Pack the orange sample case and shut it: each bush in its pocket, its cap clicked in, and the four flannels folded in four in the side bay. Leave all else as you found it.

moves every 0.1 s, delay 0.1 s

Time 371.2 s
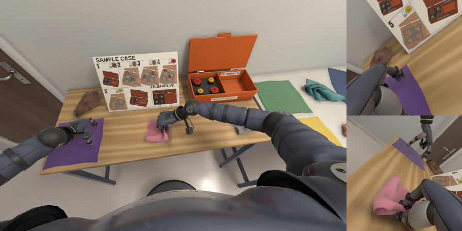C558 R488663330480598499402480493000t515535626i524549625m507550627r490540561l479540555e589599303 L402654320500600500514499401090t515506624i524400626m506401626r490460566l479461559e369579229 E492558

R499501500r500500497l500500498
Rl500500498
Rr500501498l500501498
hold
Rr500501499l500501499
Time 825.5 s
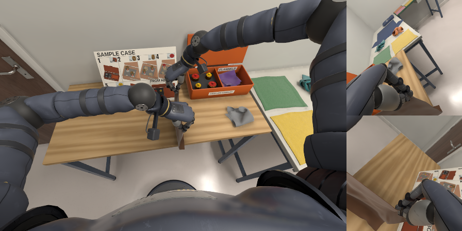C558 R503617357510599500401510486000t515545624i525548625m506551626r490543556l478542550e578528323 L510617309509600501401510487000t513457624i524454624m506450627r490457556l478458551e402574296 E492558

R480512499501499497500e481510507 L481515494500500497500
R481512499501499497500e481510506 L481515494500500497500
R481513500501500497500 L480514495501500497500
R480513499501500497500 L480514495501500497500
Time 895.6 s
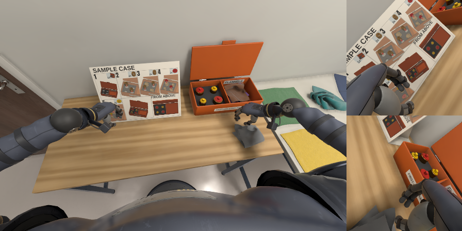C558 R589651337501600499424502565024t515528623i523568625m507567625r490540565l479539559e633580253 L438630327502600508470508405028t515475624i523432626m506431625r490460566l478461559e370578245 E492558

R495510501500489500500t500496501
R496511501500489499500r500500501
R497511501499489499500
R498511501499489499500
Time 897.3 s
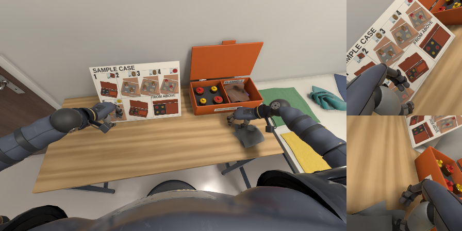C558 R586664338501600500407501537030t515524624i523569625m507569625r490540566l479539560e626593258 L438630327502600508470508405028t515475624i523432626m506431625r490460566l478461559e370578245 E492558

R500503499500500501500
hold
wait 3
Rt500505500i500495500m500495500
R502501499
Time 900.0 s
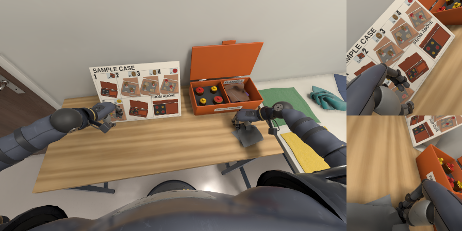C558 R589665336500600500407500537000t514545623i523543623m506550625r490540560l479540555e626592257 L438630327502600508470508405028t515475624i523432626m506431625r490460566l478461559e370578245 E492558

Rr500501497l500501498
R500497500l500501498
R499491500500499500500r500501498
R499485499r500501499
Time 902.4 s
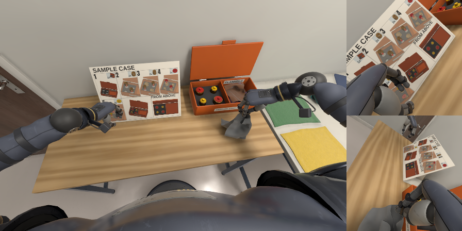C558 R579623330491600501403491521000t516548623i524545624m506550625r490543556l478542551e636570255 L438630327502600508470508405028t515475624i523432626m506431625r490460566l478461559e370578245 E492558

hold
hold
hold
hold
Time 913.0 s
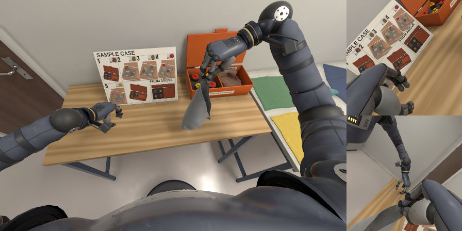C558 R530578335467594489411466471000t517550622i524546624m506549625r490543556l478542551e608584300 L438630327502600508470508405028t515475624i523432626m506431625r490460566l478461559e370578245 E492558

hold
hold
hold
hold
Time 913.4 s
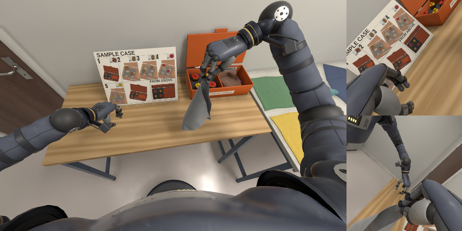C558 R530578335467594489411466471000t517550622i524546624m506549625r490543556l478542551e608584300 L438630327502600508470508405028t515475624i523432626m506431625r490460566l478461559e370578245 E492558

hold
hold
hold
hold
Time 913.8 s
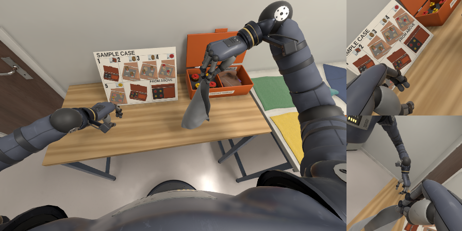C558 R530578335467594489411466471000t517550622i524546624m506549625r490543556l478542551e608584300 L438630327502600508470508405028t515475624i523432626m506431625r490460566l478461559e370578245 E492558

hold
hold
hold
hold
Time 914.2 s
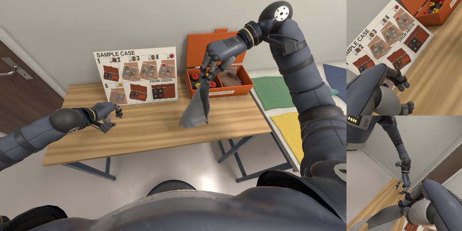C558 R530578335467594489411466471000t517550622i524546624m506549625r490543556l478542551e608584300 L438630327502600508470508405028t515475624i523432626m506431625r490460566l478461559e370578245 E492558

hold
hold
hold
hold
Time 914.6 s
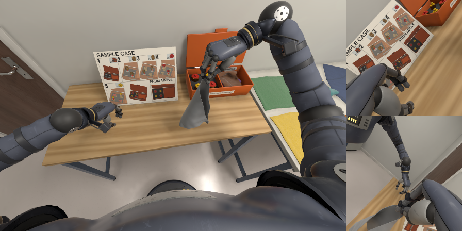C558 R530578335467594489411466471000t517550622i524546624m506549625r490543556l478542551e608584300 L438630327502600508470508405028t515475624i523432626m506431625r490460566l478461559e370578245 E492558

hold
hold
hold
hold
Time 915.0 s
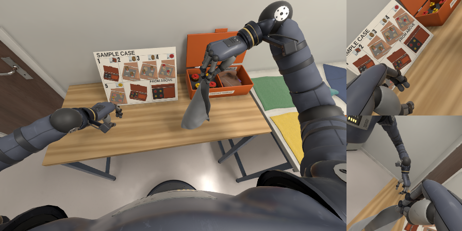C558 R530578335467594489411466471000t517550622i524546624m506549625r490543556l478542551e608584300 L438630327502600508470508405028t515475624i523432626m506431625r490460566l478461559e370578245 E492558

hold
hold
hold
hold
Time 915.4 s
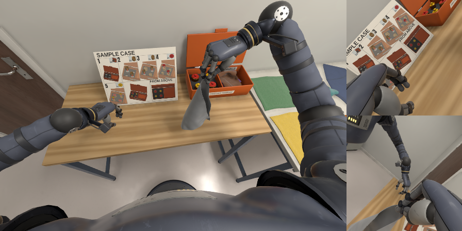C558 R530578335467594489411466471000t517550622i524546624m506549625r490543556l478542551e608584300 L438630327502600508470508405028t515475624i523432626m506431625r490460566l478461559e370578245 E492558

hold
hold
R495500501499503500500 L500500499501500501500
R490499502498507500500 L501499498502501502500
R486499503498510500500 L502499497502501504500
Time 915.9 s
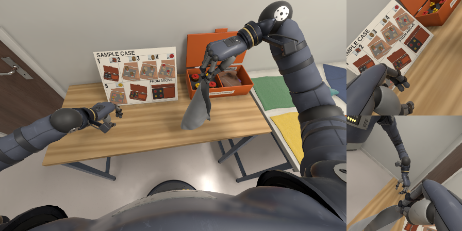C558 R529578336467594489410465474000t517550622i524546624m506549625r490543556l478542551e608584300 L438630326501600509470509405028t515475624i523432626m506431625r490460566l478461559e370578245 E492558

R483499504497513500500 L502499497503501505500
R480499505496514500500 L502500496503502505500
R479499506496515500500 L502500496503502505500
R479499506497515499500 L502499496503502505500
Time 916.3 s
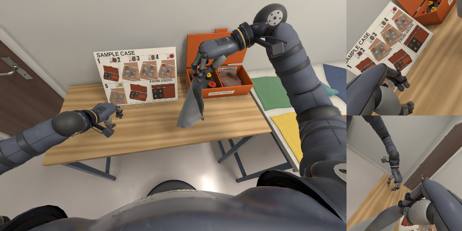C558 R521578338466593491407465493000t517550622i524546624m506550626r490543556l478542551e606584301 L438630325495599513467511406028t515475624i523432626m506431625r490460566l478461559e370579245 E492558

R479499505497515499500m498479486 L502499496503502505500
R479498505496516500500 L502500496504502505500
R479498505496516500500 L502500495504501505500
R479499505497515500500 L502500495503501505500
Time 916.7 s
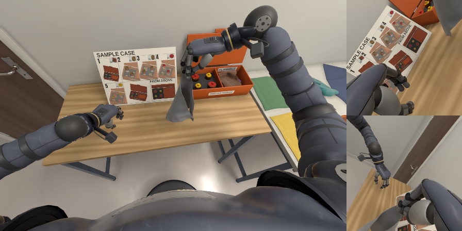C558 R512577340465593493407466517000t516550622i524546624m505550625r490543556l478542551e604584304 L439629324488598518464513408028t515475624i523432626m506431625r490460566l478461559e371581244 E492558

R479499505497515500500 L503499496503502506500
R479499505496515500500 L504500495504503507500
R480499505496515500500t506525482m499494496 L505500494505503507500
R481499504496515500500t506524483 L506500493506503508500
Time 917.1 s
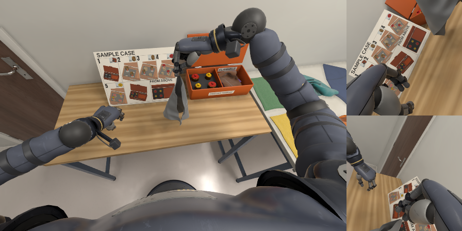C558 R503577343464593496413469538000t515558619i524545624m505535617r490543556l478542551e600584307 L440629322480595524460515410028t515475624i523432626m506431625r490460566l478461559e372583245 E492558

R481499504496515500500 L507500493506503509500
R481500504495515500500t501499501i498496499m501509505 L509501492506503510500
R482500504495515500500i498499499r500499502l501499502 L510501491507503511500
R483500503495515500500t500486506i500503501m501514508r500499503l501499503 L511501490508504512500
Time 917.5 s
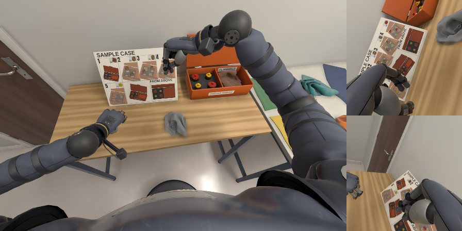C558 R495577345464593497424472559000t515556620i525548625m505538619r490543556l478542551e593583311 L443629319469589534454517413028t515475624i523432626m506431625r490460566l478461559e375589245 E492558

R483500502495514500500t500489504i499501500m501512506r500498505l501498505 L512501490508504513500
R483499502496514500500t500495501i499498498m500510504r500500502l500500501 L512501490508504513500
R484499503496514500500t499493502i500499499m500510504 L512502490508504513500
R484500503496514500500t499496501i500497499m499508504r500501497l500501498 L512502490508504512500
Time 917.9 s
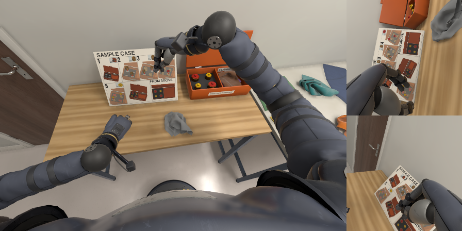C558 R488577346463593498438477575000t515554620i524550626m505539619r490542560l478540555e585583315 L447629315456577546446518418028t515475624i523432626m506431625r490460566l478461559e380597246 E492558

R485500503495514501500t499495502i500499499m499509506l500501498 L513502490508504512500
R485500502496513501500t498490504i501501499m499511506 L515501492508505513500e515516504
R486500501496513500500i501502499m499510506r500499502l501499501 L518501493508505513500e517517507
R487500501497513500500r500499504l501498503 L521500495508505513500
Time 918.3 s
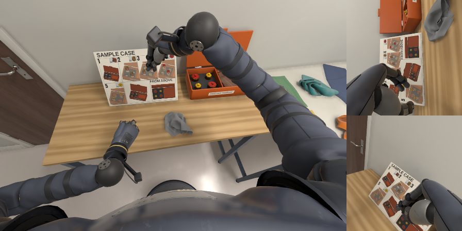C558 R481576347462593500454482587000t514554620i525549625m505540619r490542558l478541552e576583319 L453629312446561558437516424028t515475624i523432626m506431625r490460566l478461559e386604247 E492558

R488500501498514501500t498490504m498510506r500499505l501498504 L523501496507505513500
R489500500498514501500t498492503i501501500m498508505r500499502 L525500498507506513500
R490500499498513501500i501501500l500500501 L528499499507506513500
R491500499499513500500r500500499l500501499 L529499500507506512500
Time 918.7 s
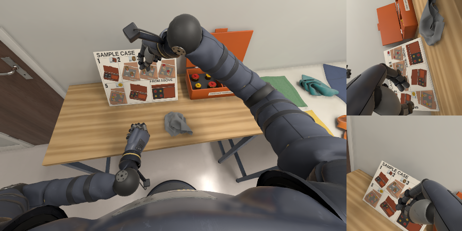C558 R476576347461592504473485595000t515554621i526549624m504542621r490541562l479539556e567582321 L463628311441544568429511431028t515475624i523432626m506431625r490460566l478461559e396612250 E492558

R491500499499513500500 L530499500507506512500e525513513
R491500499499512501500i501501501r500501499e483493504 L528499500506506512500
R491500499499511501500e486490505 L526499501506505511500
R493500500499510500500e489489505 L521500500505504509500
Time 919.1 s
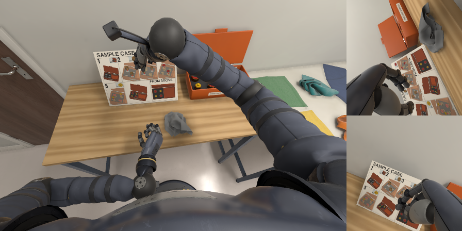C558 R472577347462592509491486599000t515554621i526549624m504543622r490541561l478540555e560580322 L475627311441526576422504438028t515475624i523432626m506431625r490460566l478461559e406617255 E492558

R495500500499507500500e492490504 L516500500504503507500
R497500500500504500500e497492503 L508500500502502504500
Re499498501
hold
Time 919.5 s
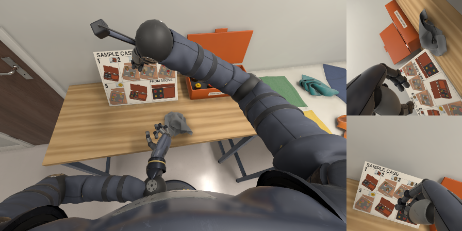C558 R470577347462592512500487599000t515554621i527549624m504544622r490541561l478540555e558577324 L481627312442517579419500441028t515475624i523432626m506431625r490460566l478461559e410618257 E492558

L500500500
R501500500t497491502 Lt500505500i500495500m500496500
R508501500499499502500t497486503i501506501m499509503r500499501l501500501 L502500501498500498500t500507500i500493500m500493500
R516502501499499505500t497476504i502515502m498517504r500500502l500500502 L503501502495500497500
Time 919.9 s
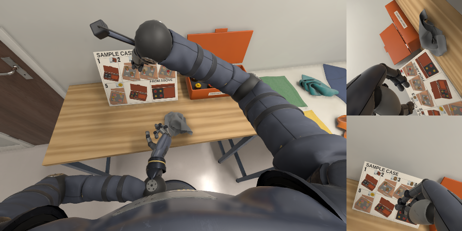C558 R472577347461592511500487599000t515553620i527550624m504544622r490541561l479540555e560578323 L481627312442519579419500441035t515478624i523428626m506428625r490460566l478461559e410618257 E492558

R525504502499499507500t497470504i501517501m499523504r500500502 L506501503493500495500
R532504503499499509500t497475503i500516500m499517502r500500502l500500502 L507501503492500494500
R537505503498498510500t500488500m500511500r500500502l500500502 L508501504490500492500
R539506503498498511500t501496500i499505500m501505500r500500502e551516477 L507502504489500492500
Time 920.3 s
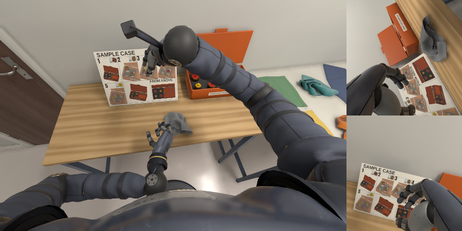C558 R483578348450586509499489599029t512524625i527569625m502567626r490541564l478540558e575585318 L483628313444533576419500441042t515481624i523425626m506425625r490460566l478461559e412619258 E492558

R539506504498498512500t501500500i498502500r500500502e553514473 L507502505489499492500
R539506504498498512500i498500500m502501500r500499501l501499501 L507502505490499492500
R540507503498498512500t501501500i498500500m502500499r500499501 L508502505489500491500
R539508503498498512500 L509503506489500491500
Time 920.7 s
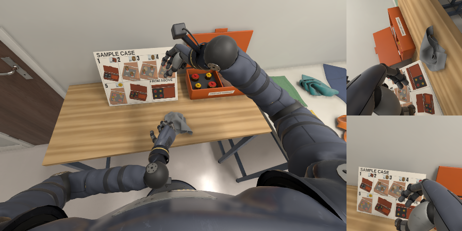C558 R500581350436577505498492600031t513523625i525570625m504569626r490540566l479539559e597590305 L487630315449551569420501440042t515481624i523425626m506425625r490460566l478461559e414619259 E492558

R539509503498498512500m501500500 L510503507488500491500
R539510502497498512500t501500500i499499500 L511503508488499490500e508499509
R538512502497497513500t501501500m501500500 L512504509487499490500
R536513501498497513500 L514505510487500490500
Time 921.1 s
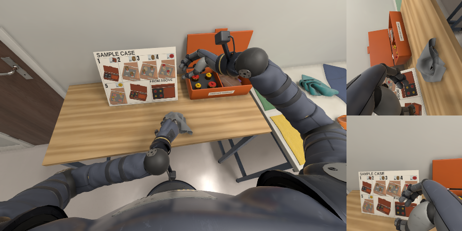C558 R516585351423564500496495600031t514524624i524570625m505569626r490540566l479539560e615590286 L492632318457569558421501439042t515481624i523425626m506425625r490460566l478461559e418620262 E492558

R533514500498498513500 L515506511487500490500
R531515500498498513500 L516506512487499490500
R529515500498498513500 L517506513487499490500
R528516500498498513500 L517506513487500489500
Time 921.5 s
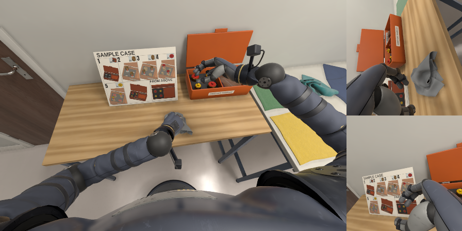C558 R529590350413548495493497600030t515524624i524569625m506569625r490540566l479539560e627584271 L499636323467585542421500438042t515481624i523425626m506425625r490460566l478461559e423620266 E492558

R528516500498498513500 L517507513487500489500
R528516500498498513500 L518507513487500490500
R527516499498498512500 L518507513487499490500
R527517498498498513500 L518508513487499490500
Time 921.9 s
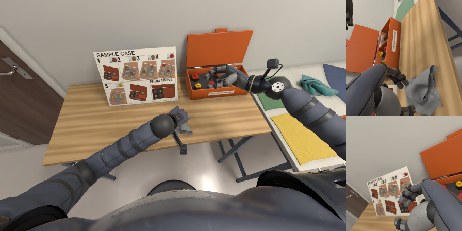C558 R541596350405531492491499600030t515524624i524569625m506569625r490540566l479539560e628588260 L507639327481595524422500438042t515481624i523425626m506425625r490460566l478461559e429620269 E492558

R527519498498498514500 L517511512487499489500
R526522497498497514500 L517515512488500490500
R523524497498497513500 L514520511490500492500
R519524497498497512500 L512522510492500493500
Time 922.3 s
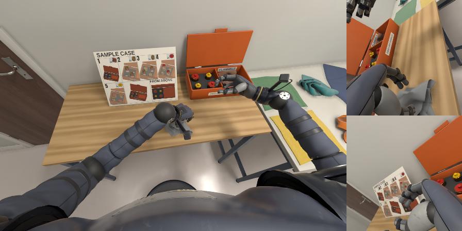C558 R552605349401511488488499599030t515524624i524569625m506569625r490540566l479539560e618603253 L515645332494600507422500437042t515481624i523425626m506425625r490460566l478461559e435619272 E492558

R514521497498498510500 L509520507494499494500
R510515498499499507500 L507515505496499496500
R505508499499499504500 L503508503498500498500
hold
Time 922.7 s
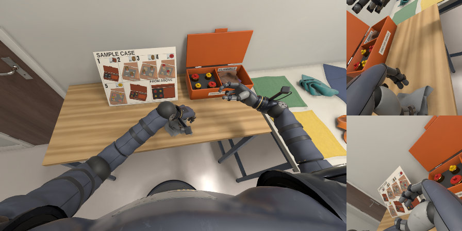C558 R557611348401500486486500599030t515524624i524569625m506569625r490540566l479539560e612609252 L518652334500600499422500437042t515481624i523425626m506425625r490460566l478461559e437620272 E492558

hold
L500500499
L500501500t500497500i500503500m500503500
L499504503t500491499i500505499m500504499r500500499l501500500
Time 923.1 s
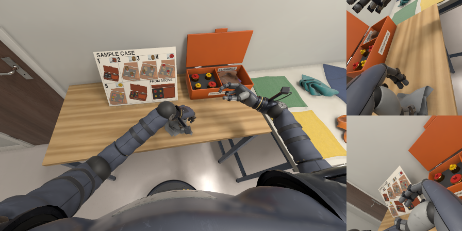C558 R557611348401500486486500599030t515524624i524569625m506569625r490540566l479539560e613609252 L518652334500600500422500437041t515481624i523425626m506425625r490460566l478461559e438620272 E492558

L498507507t500498500i500502500m500503500r500499500
R500500500 L498511508t501489498i500505499m500505498r500500499l501500499
L498513507t500503500i500499500m500500501r500500501l500500501
L499515504i500499500
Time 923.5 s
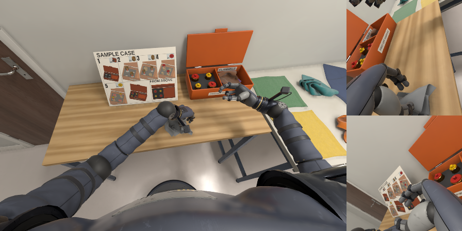C558 R557611348401500486486500599030t515524624i524569625m506569625r490540566l479539560e613609252 L517657337500600500422500437028t516473623i523430625m506430624r490460566l479460559e438619272 E492558

L500516501t499506501m500498501
L500515499m500499500
L500513500
L500508500
